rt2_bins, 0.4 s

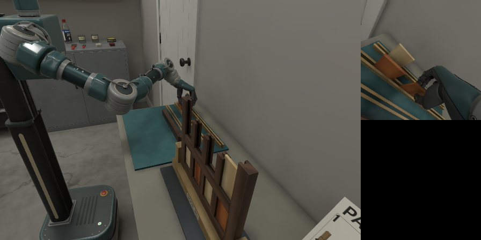R 647 -1 91, 4 -26 -97, 99 14 0, 20, tips 15 29 124, 24 64 125, 6 64 126, -10 40 66, -21 40 59. Base. Camera 425 -944 571, 17 85 -51, 98 -19 1

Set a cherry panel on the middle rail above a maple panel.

0 128 128 128 128 128 128 227 128 132 128 128 124 128 128 123 128 128 128 128 128 128 128 128 128 128
